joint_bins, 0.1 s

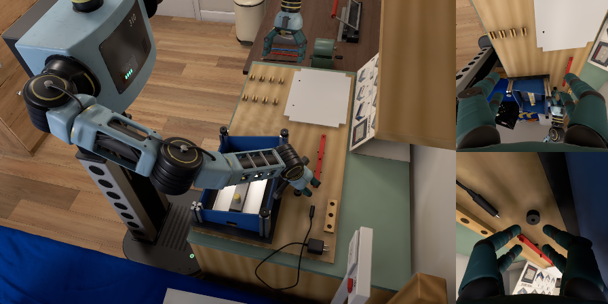R joints 69 11 -108 52 -86 38 70, 572 -16 858, 20 34 -92, -86 50 0, 32, tips 19 -24 131, 19 24 131, -19 25 131, -19 -25 131. L joints 73 76 -79 99 -75 80 12, 445 328 1060, -5 -35 -93, 99 -13 0, 100, tips 19 58 131, 19 -58 131, -19 -58 131, -19 58 131. Torso joints 833. Base. Camera 588 -615 1793, -23 56 -79, 96 27 -9

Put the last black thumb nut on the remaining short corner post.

128 128 128 128 128 128 128 74 128 128 128 128 128 128 128 128 128 128 128 128 128 128 128 128 128 128 128 229 128 128 128 128 128 128 128 128 128 128 128 128 128 128 128 128
